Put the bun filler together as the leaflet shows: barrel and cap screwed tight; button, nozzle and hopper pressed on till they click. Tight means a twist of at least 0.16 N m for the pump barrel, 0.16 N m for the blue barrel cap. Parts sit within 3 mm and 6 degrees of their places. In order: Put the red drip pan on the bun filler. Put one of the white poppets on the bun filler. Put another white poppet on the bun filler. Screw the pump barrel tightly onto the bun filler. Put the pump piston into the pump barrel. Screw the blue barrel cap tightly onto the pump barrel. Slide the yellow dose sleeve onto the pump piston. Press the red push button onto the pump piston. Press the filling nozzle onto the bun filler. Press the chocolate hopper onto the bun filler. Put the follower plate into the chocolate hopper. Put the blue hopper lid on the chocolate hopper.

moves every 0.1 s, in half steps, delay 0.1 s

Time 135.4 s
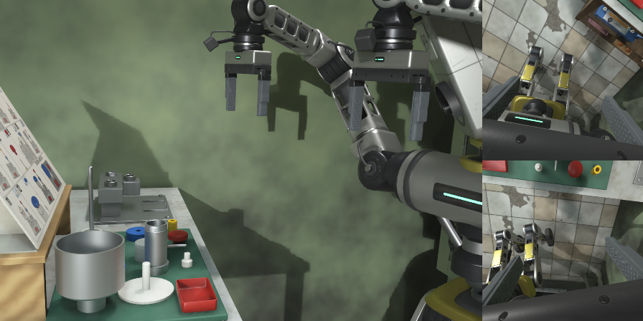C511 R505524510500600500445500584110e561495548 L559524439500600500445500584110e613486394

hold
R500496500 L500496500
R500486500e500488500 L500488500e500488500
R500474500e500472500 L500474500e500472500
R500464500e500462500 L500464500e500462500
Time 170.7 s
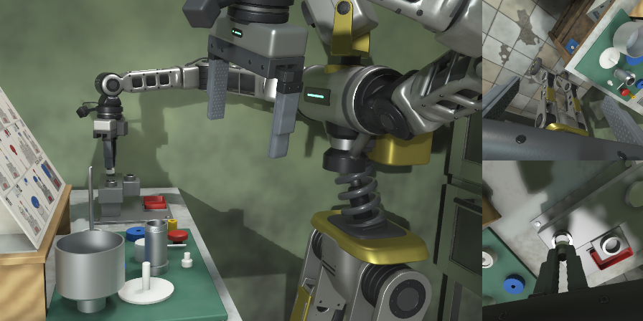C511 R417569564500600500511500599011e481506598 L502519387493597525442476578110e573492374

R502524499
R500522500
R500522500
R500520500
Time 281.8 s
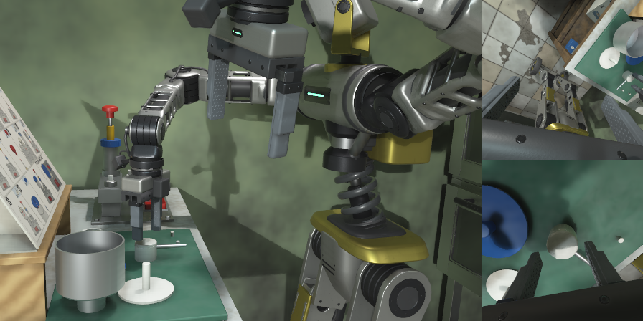C511 R455588489500600500540500592058e465513557 L502519387493597525442476578110e573491374

R498534501501502502500
R500522500
R500510500
hold
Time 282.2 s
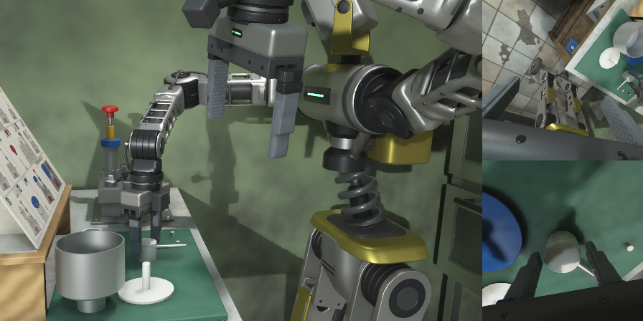C511 R455595489499600501542500591058e465516556 L502519387493597525442476578110e573491374

hold
R500500500500500500476
hold
hold
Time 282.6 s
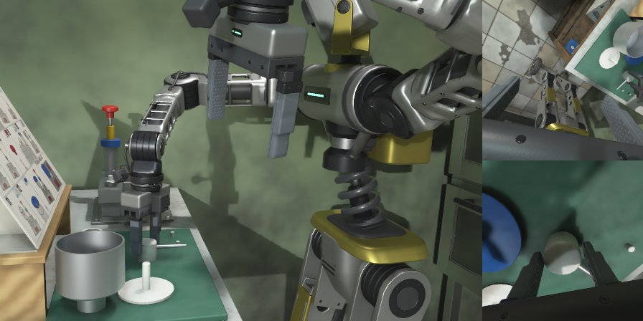C511 R455596489499600500542500591045e465516556 L502519387493597525442476578110e573491374

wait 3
R500490500
R500476503
R497462512
R491454526
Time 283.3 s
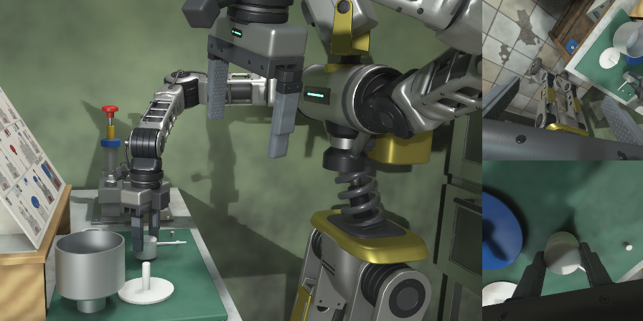C511 R455594489499600500542500591045e465515556 L502519387493597525442476578110e573491374

R483454552
R477456575e513468574
R474460587
R471464590
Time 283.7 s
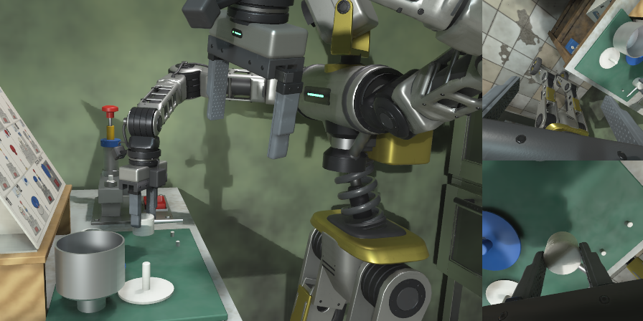C511 R451583500499600500542500591045e467509568 L502519387493597525442476578110e573491374

R470470593
R470472593
R471474594e534490569
R469476594e536486560
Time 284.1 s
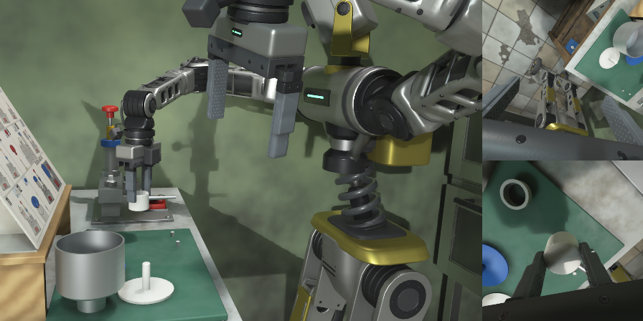C511 R445576520499600500542500591045e473506585 L502519387493597525442476578110e573491374

R469476594
R471476594
R470474595
R470476595
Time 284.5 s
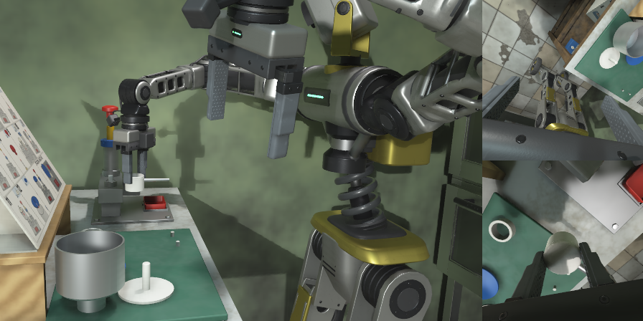C511 R438571541499600500541500591045e481505598 L502519387493597525442476578110e573491374

R470478593
R470480593e527498527
R470482595e523496523
R470486595e521500519
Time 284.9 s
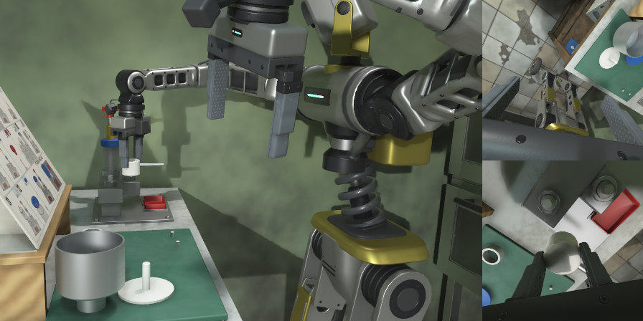C511 R431566562500600500541500591045e488505606 L502519387493597525442476578110e573491374

R473494586e514504512
R477502571501498502500e507502507
R485510545e506504505
R492514523
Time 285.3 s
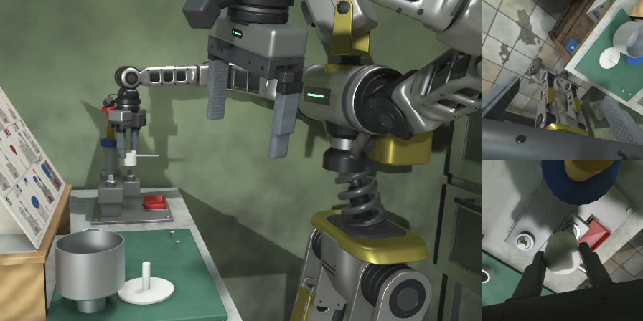C511 R425564581499600500541500591045e492506609 L502519387493597525442476578110e573491374

R497510510
hold
hold
hold
R505508497
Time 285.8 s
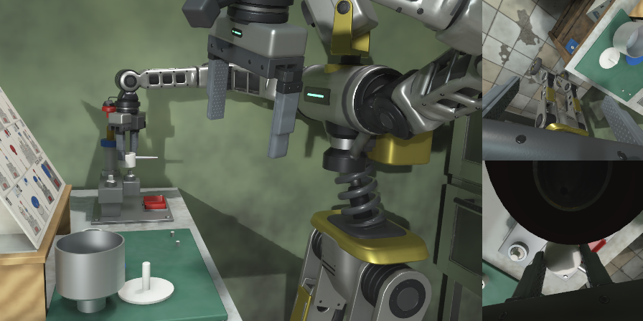C511 R424566584499600501541500591045e492506609 L502519387493597525442476578110e573491374

R508518494499500498500
R509522496
R508522497
R505520497
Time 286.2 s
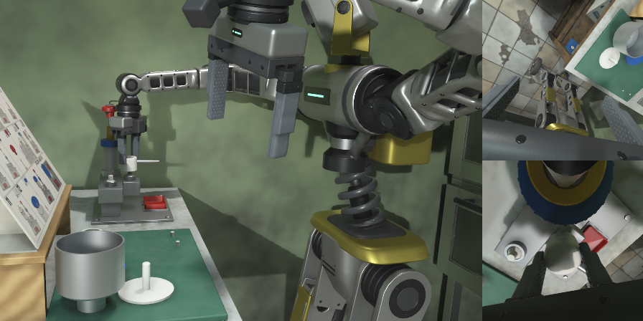C511 R425570583499600500541500591045e492507610 L502519387493597525442476578110e573491374

R502514499
R500512500
R500510500
R500510500
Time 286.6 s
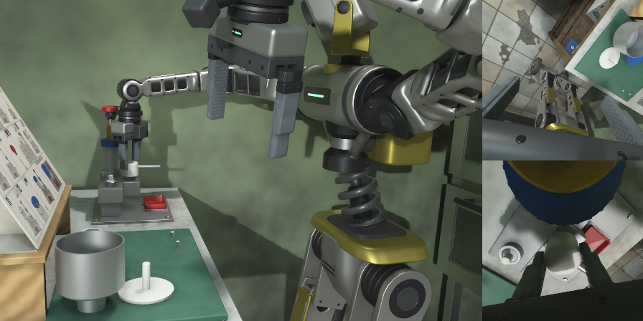C511 R426573583499600500541500591045e493508610 L502519387493597525442476578110e573491374

hold
hold
R498504501
R498500501
hold
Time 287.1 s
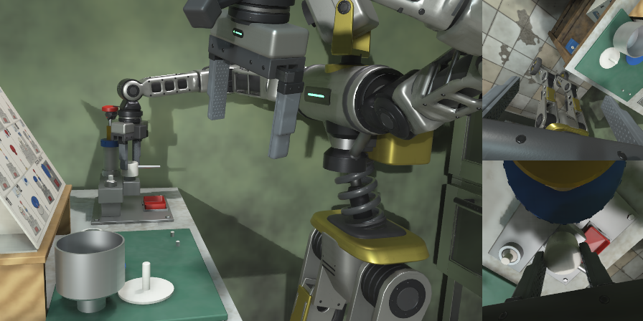C511 R426573583499600501541500591045e492508610 L502519387493597525442476578110e573491374

R501502502
R501504502
R500506500
R500506500
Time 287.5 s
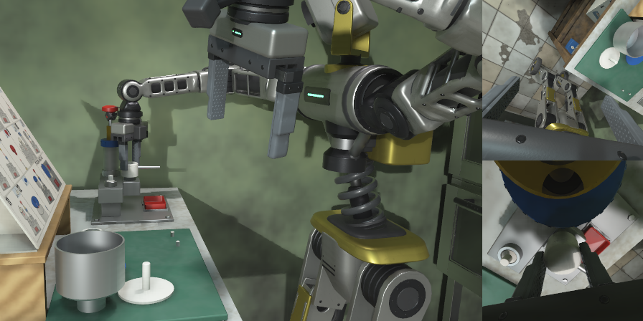C511 R426573583499600500541500591045e493508610 L502519387493597525442476578110e573491374

hold
hold
R500508500
R500514500
R500520500
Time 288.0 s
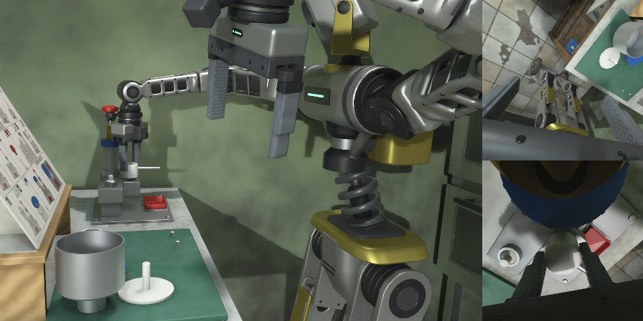C511 R426574583499600500541500591045e492509610 L502519387493597525442476578110e573491374

R500520500
R500524500
R500526500
R500524500
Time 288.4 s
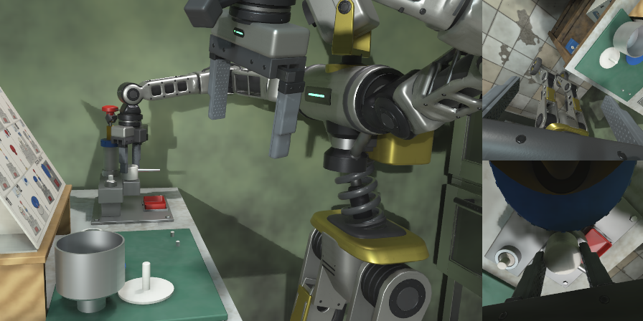C511 R426576583499600500541500591045e492509610 L502519387493597525442476578110e573491374

R500518500
R500510500
R500502500
hold
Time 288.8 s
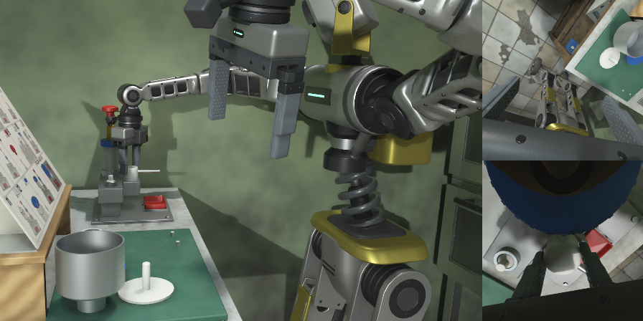C511 R426576583499600500541500591045e492509610 L502519387493597525442476578110e573491374

hold
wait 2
R500502500502500499513
hold
hold
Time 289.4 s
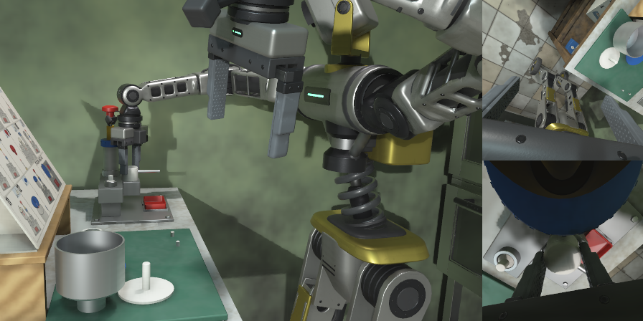C511 R426576583499600500541500591050e492509610 L502519387493597525442476578110e573491374

hold
R500492500
R500482500
R500470497
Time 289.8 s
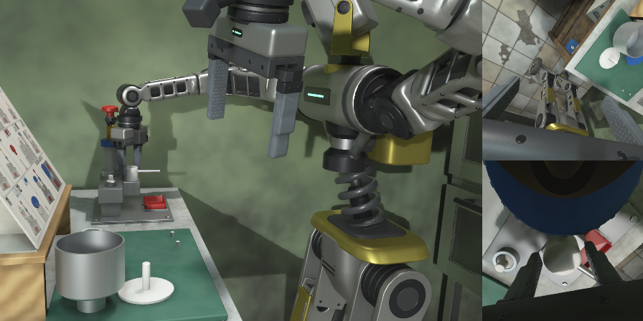C511 R426576583500600501541499591058e492509610 L502519387493597525442476578110e573491374

R501458492
R505454472500500500497
R509462444e490480490
R512474420500502500497
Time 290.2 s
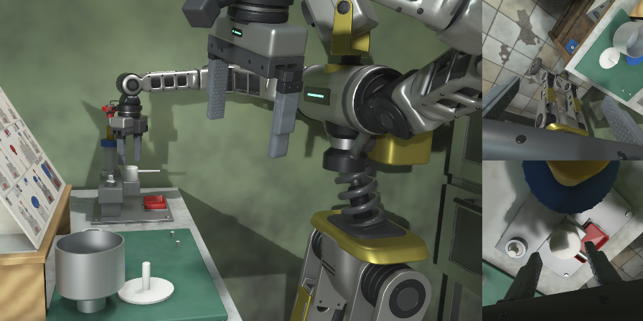C511 R426568580500600501541500591055e492507610 L502519387493597525442476578110e573491374

R513482405
R516488398499500498497
R517492397
R517494397500502500497
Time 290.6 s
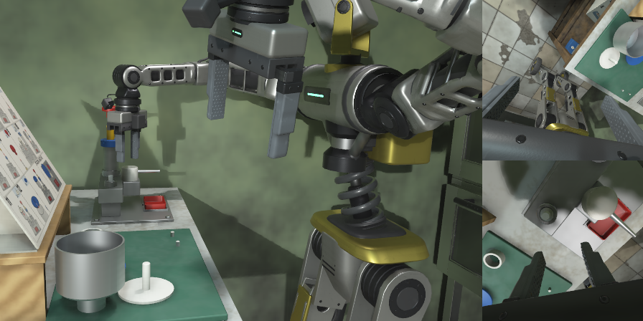C511 R429563560500600501541499591049e487504604 L502519387493597525442476578110e573491374

R515496396e462484451
R515498396498500501496e463480445
R516498395497500500500
R517498397499500498497
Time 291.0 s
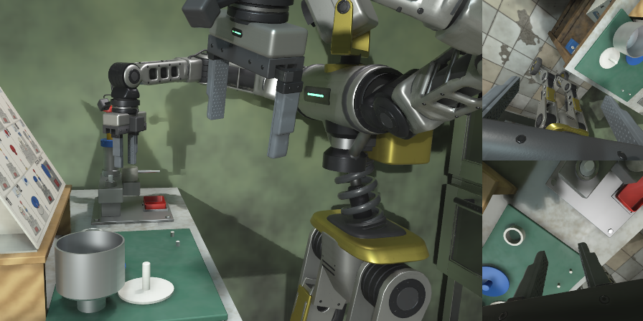C511 R433562540499600501542499591042e478501593 L502519387493597525442476578110e573491374

R516498398
R516498398500502500497
R516498395
R516498395498500501497e477492416
